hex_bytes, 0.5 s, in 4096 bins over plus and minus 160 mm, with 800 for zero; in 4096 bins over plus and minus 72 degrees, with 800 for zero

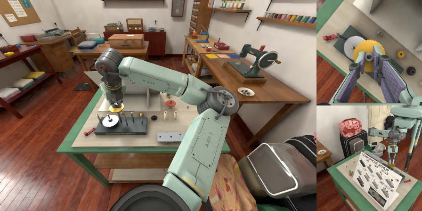R -209 369 421, -25 93 28, 77 1 64, 14. Camera 1315, 0 67 74, 100 0 0

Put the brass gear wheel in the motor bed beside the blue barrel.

7D180485B81C7F2809E9F
